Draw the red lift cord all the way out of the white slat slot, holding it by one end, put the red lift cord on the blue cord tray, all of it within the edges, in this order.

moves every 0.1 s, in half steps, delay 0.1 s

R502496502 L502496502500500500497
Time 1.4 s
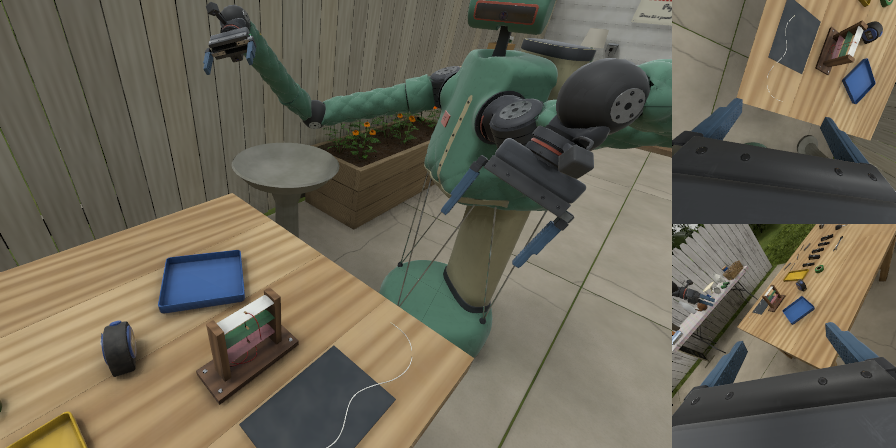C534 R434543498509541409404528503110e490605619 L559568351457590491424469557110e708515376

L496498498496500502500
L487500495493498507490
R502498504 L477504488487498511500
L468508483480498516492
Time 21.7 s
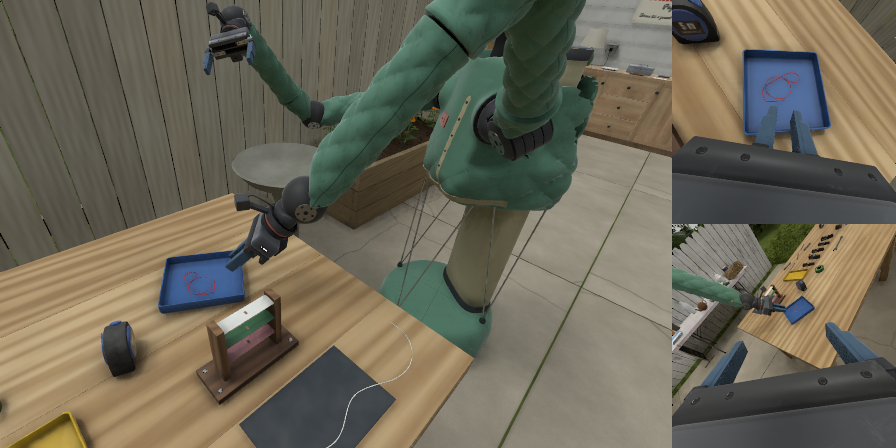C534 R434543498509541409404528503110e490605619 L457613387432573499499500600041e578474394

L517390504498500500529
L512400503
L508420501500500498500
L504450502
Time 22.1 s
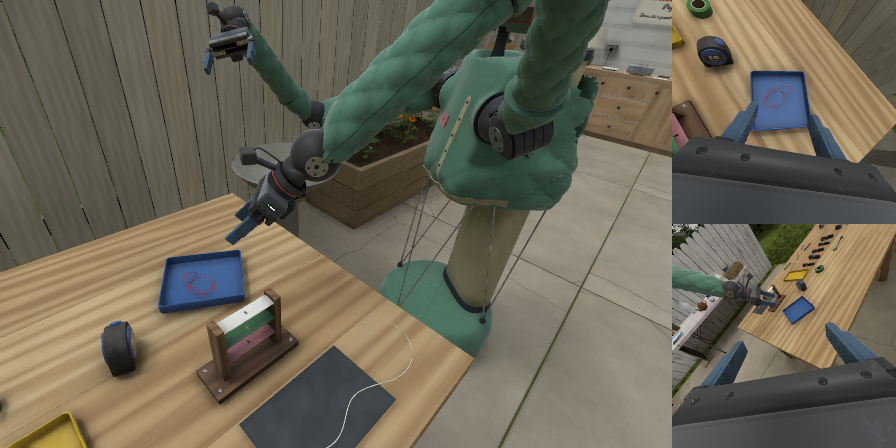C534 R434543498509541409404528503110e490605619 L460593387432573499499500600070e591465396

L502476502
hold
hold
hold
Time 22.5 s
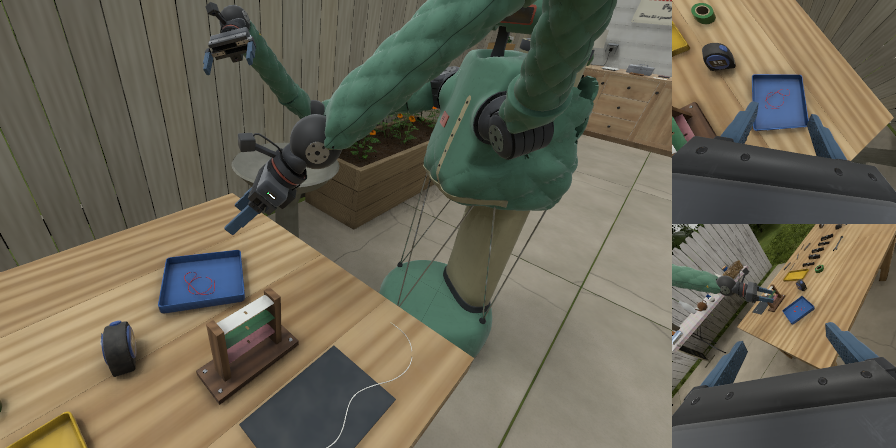C534 R434544497509541409404528503110e489605619 L460590387432573499499500600070e593465396

hold
L502496502
hold
hold
hold
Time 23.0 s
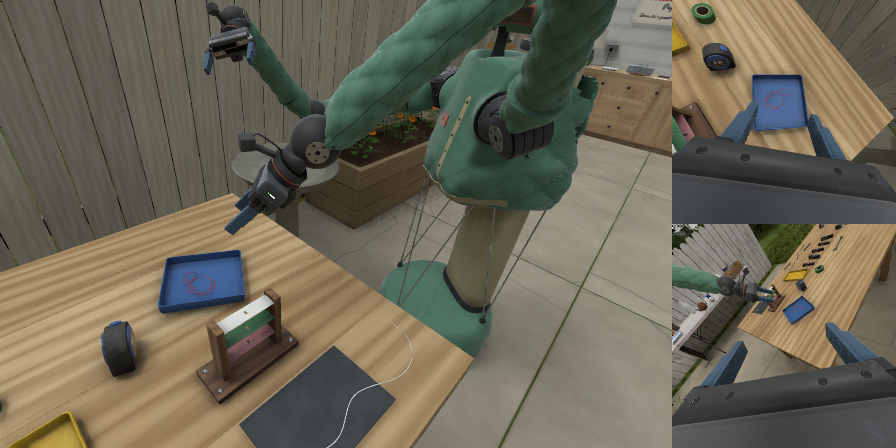C534 R434543498509541409404528503110e490605619 L460590387432573499499500600070e593465396

hold
hold
hold
hold
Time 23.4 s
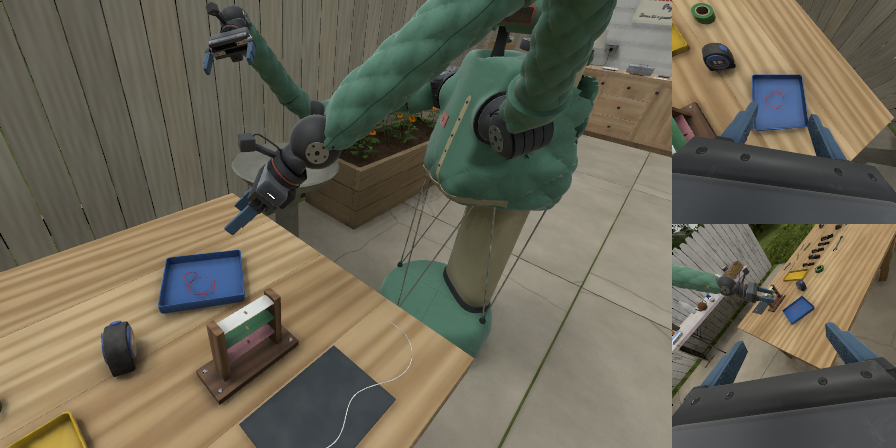C534 R434543498509541409404528503110e490605619 L460590387432573499499500600070e593465396

hold
hold
hold
hold
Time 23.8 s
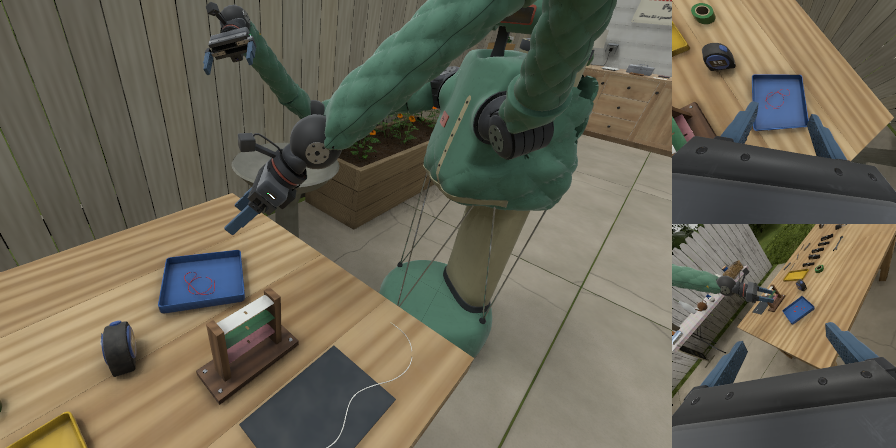C534 R434543498509541409404528503110e490605619 L460590387432573499499500600070e593465396

done
